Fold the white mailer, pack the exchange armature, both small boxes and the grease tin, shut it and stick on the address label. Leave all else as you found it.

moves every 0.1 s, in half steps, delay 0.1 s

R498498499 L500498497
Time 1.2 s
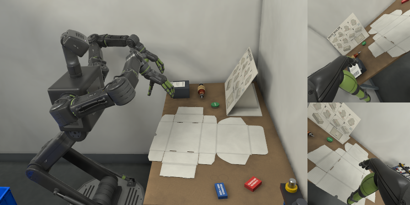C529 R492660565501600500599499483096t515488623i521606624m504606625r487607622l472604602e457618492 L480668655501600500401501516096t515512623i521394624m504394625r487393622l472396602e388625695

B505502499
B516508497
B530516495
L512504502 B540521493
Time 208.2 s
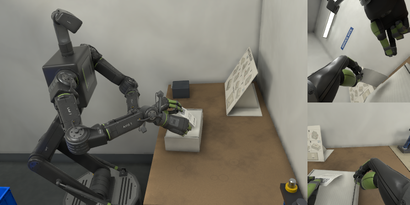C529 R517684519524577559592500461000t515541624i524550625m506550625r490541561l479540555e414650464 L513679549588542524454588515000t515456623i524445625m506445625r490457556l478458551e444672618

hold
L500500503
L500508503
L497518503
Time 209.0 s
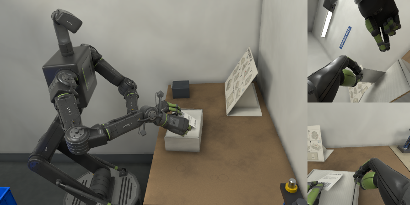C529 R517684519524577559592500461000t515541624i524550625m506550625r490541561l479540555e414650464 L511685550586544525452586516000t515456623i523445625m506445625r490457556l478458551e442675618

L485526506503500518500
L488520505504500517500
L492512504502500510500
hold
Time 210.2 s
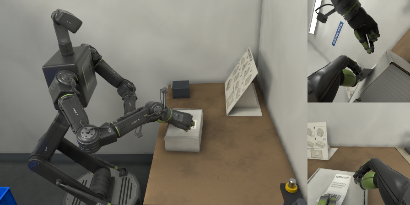C529 R522686531520580557594500466000t515541624i524550625m506550625r490541560l479540555e424655472 L507693551579555526440578519000t515456623i523445625m506446624r490457556l478458551e440678619

R520524563497494500500 L499496502
R516528550497496500500
R509528536
R503526521
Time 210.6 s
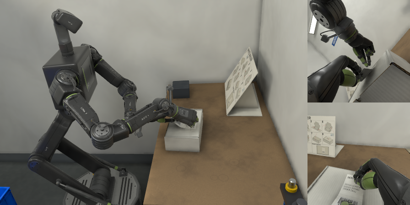C529 R527692545517582555596500471000t515541624i524550625m506550625r490541560l479540555e433659481 L508693551579555526440578519000t515456623i523445625m506446624r490457556l478458551e441677619

R499522507
hold
R496510502
hold
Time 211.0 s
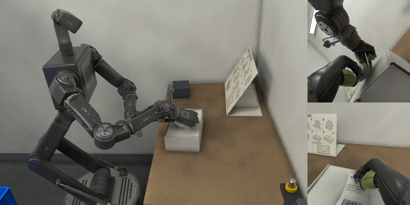C529 R528696548517581555596499471000t515541624i524550625m506549624r490541560l479540555e433662483 L507693551579555526440578519000t515456623i523445625m506446624r490457556l478458551e441677619

hold
R494510501 Lt500489496i499508497m500506497
Lt500496499i500503499m500502499
Lt500501500i500499500m500499500
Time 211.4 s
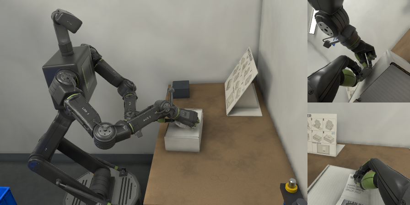C529 R528696548518581555596499471000t515541624i524550625m506548624r490541560l479540555e434662483 L507693551579555526440578519000t515456623i523445625m506446624r490457556l478458551e441677619

Lt500503500i500497500m500497500
Lt500505500i500495500m500495500
Lt500512500i500491500m500492500r500501502l501502502
Lt500514500i500495500m500494500r500502507l500501503
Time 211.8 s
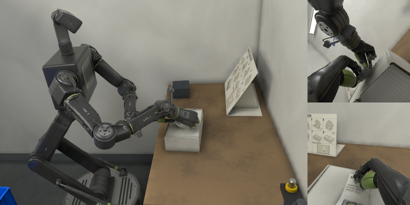C529 R528696548518581555596499471000t515541624i524550625m506548624r490541560l479540555e434662483 L507693551579555526440578519001t515459624i523442625m506443624r490457556l478458551e441677619

Lt500513500i501498501m500497501r500502506l500502506
Lt499509500
Rm500500501 Lr500500502l500500503
Lr500500502l500500502
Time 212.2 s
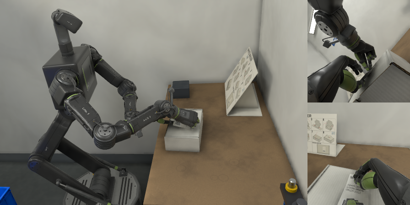C529 R529696548517581555596499471000t515541624i524550625m506548623r490541560l479540555e434662483 L508693551579555526440578519021t516473624i524437626m506437625r490460563l478461557e441677619

Lt498502501r500500502
Lt498500501i500499500r500500502
Lt498499501l501500501
Lt498497500
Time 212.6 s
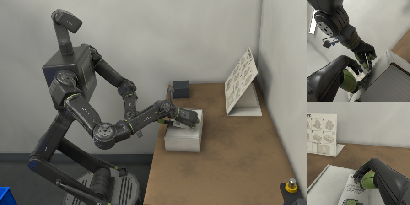C529 R528696548518581555596499471000t515541624i524550625m506548624r490541560l479540555e434662483 L508693551580555526440578519023t516475624i524437626m506437625r490460565l478461559e441677619

L497498503t500496500
L495498503t501496500
hold
L495500503
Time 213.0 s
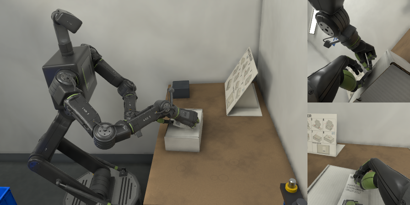C529 R528696548518581555596499471000t515541624i524550625m506548624r490541560l479540555e434662483 L507693551579555526440578519019t515471625i524436626m506437625r490460566l479461559e440677620

L493500502
L492498504
L490496502
L488498505
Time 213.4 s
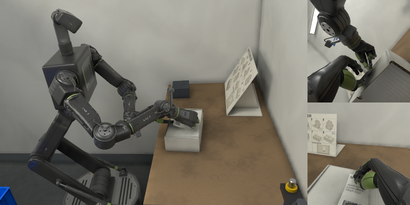C529 R528696548518581555596499471000t515541624i524550625m506548624r490541560l479540555e434662483 L506693551579555526440578519018t515470625i524436626m506437625r490460566l479461559e440678620

Rm500501501 L481498505
R494508501 L472498508
R492496501 L460494514496500502500
R485486503 L451490525493500502500
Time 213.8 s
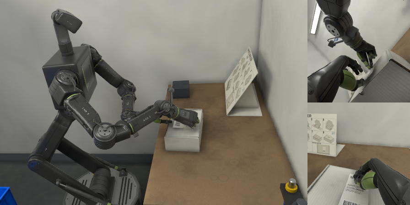C529 R528696548517581555596499471000t515541624i524550625m506549624r490541560l479540555e434662483 L502693552579555526440578519018t515470625i524436626m506437625r490460566l479461559e439679621

R468482507m500499500 L449480543487498503500
R454486512m500498499 L451470566481498505500e502514561
R460500511 L464462585480498509500e508510579
R475510508 L481458596479498513500e506506588
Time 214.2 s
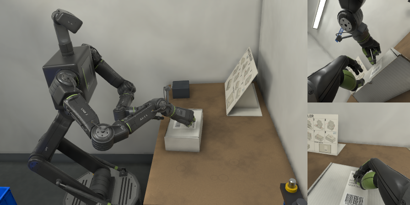C529 R522694549517582555596500471000t516541624i524550625m506550625r490541560l479540555e431661480 L491689561578559520438578511018t515470625i524436626m506437625r490460566l479461559e438683631

R488516505 L493454603479498516500e503500591
R496516502 L499450605479498519500e500494591
L504454602482498519500e497490586
R494506501 L506462593486498517500e495488579
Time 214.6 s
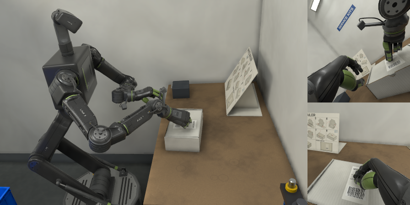C529 R520696550517582555596499471000t516541624i524550625m506549624r490541560l479540555e429663480 L488680582570571510429570498018t515470625i524436626m506437625r490460566l479461559e439683651

R492494501 L506478556
R485480503 L502490520
R469470506
R453472510
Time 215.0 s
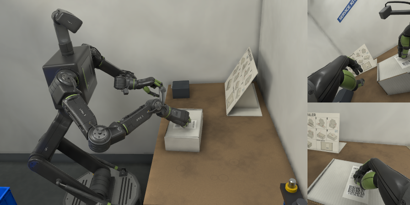C529 R518695550517582555596500471000t516541624i524550625m506550625r490541560l479540555e428662479 L489676594564577506424564494018t515470625i524436626m506437625r490460566l479461559e438682662

R454488512e484494484 L497498500498500499500
R467502509
R482516506
R495522503 L499500502
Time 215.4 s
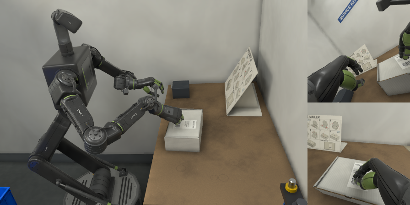C529 R510692551517582555596499471000t516541624i524550625m506550625r490541560l479540555e425661476 L489675594564576506424565493018t515470625i524436626m506437625r490460566l479461559e438682662

R499522502
R497520503
hold
R496508502
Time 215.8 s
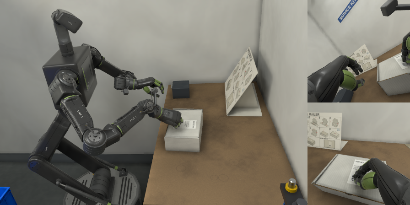C529 R509696552517582555596499471000t516541624i524550625m506549624r490541560l479540555e424663476 L489676594564576506424565493018t515470625i524436626m506437625r490460566l479461559e438682662

hold
hold
R492476491t500502499i499500500m500502501 Lt500509500i500491500m500491500
R485444477t500493500i501508501m500510502r500500502l500500502
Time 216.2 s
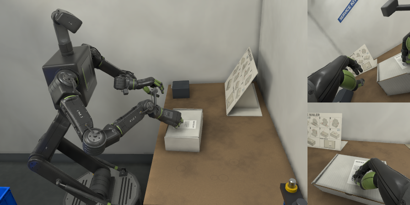C529 R509696551517582555596499471000t516541624i524550625m506549624r490541560l479540555e424663476 L489676594564576506424565493019t515470625i524436626m506437625r490460566l479461559e438682662

R479428462t499483501i502517501m500515501
R471438450t499481500i501519500m500520500
R465450438i499514499r500500502l500500502 Lm500499500
R461460431t500494500
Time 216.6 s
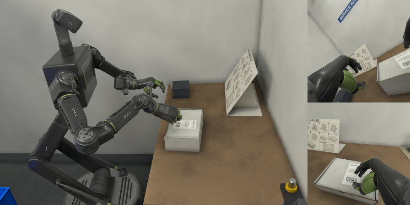C529 R505684543517582555596500471022t515528625i525565626m506564625r490541562l478540556e419656469 L489676594564576506424565493035t515478625i524428626m506428625r490460566l479461559e438682662

R459468427r500500502l500500502
R461470424r500500502
R460474423l500499501
R460476429r500499501
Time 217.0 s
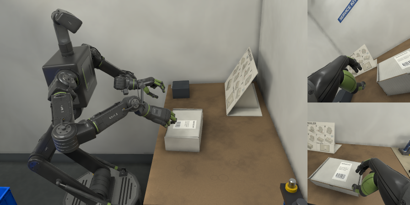C529 R496676525517582555596499471036t515521625i524572625m506572625r490541565l478540559e405644459 L489676594564576506424565493036t515479625i524427626m506428626r490460566l479461559e438682662

R476484457
hold
hold
hold
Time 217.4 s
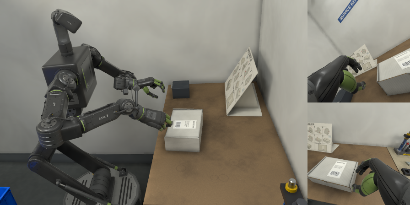C529 R492674517517582555596499471036t515521625i524572625m506572625r490540566l478539559e395634455 L489676594564576506424565493036t515479625i524427626m506428626r490460566l479461559e438682662

hold
hold
R496498502
hold
hold
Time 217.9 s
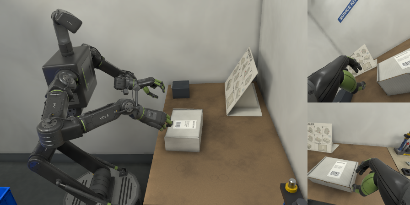C529 R492674517517582555596499471036t515521625i524572625m506572625r490540566l478539559e395634455 L489676594564576506424565493036t515479625i524427626m506428626r490460566l479461559e438682662

hold
hold
hold
hold
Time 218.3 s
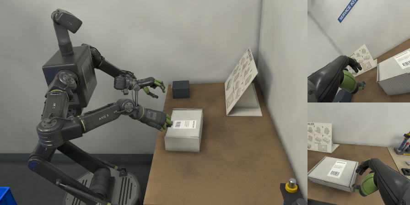C529 R492674517517582555596499471036t515521625i524572625m506572625r490540566l478539559e395634455 L489676594564576506424565493036t515479625i524427626m506428626r490460566l479461559e438682662

hold
hold
hold
hold
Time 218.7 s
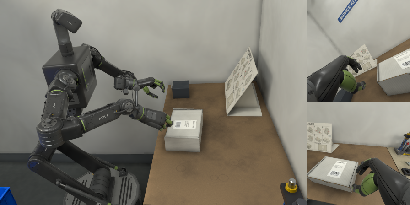C529 R492674517517582555596499471036t515521625i524572625m506572625r490540566l478539559e395634455 L489676594564576506424565493036t515479625i524427626m506428626r490460566l479461559e438682662

done
